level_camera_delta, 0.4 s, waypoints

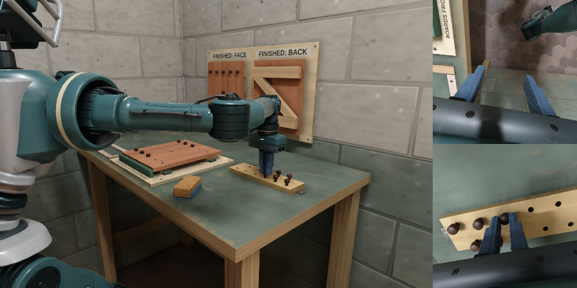R 155 319 865, 0 100 -1, -65 0 76, 14. L -509 246 1009, 0 100 1, -83 0 -55, 61. Base. Camera 361, 0 26 97, 100 1 0

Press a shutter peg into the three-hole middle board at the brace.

R485446511500500500486
